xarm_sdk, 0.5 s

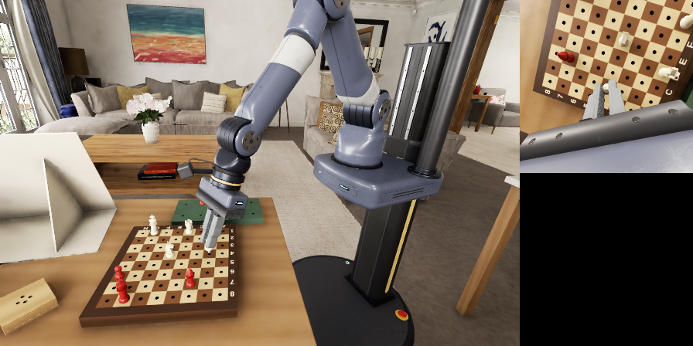R 592 158 842, 33 10 -94, 29 -96 0, 10. Base. Camera 683 601 1182, -38 -84 -39, -92 40 4
arm.set_servo_cartesian([592.3, 157.7, 842.3, 179.9, -20.4, 16.7])
arm.set_gripper_position(81)
base.move(0.0, 0.0, 0.0)

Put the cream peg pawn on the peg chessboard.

arm.set_servo_cartesian([592.3, 158.4, 827.8, 179.9, -20.4, 16.7])
arm.set_gripper_position(2)
base.move(0.0, -0.2, 0.0)
